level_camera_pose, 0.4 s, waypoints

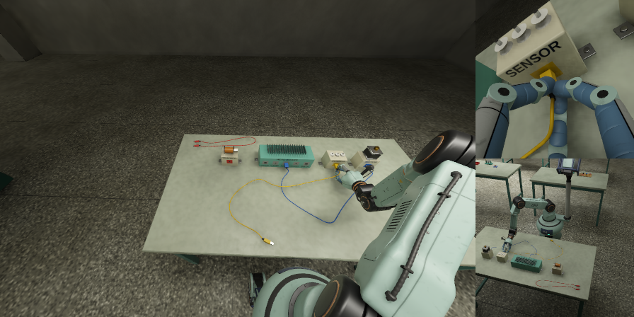R 540 687 483, 3 42 91, 45 80 -39, 2, tips 0 -8 145, 3 4 143, -8 11 146. Base. Camera 736, 0 78 63, 100 0 0
R635672371503542591545580461002t500500500i500500500m500500500 B500500500

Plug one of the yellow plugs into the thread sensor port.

R634672374503541591546581462000t500503499i499497500m505491497
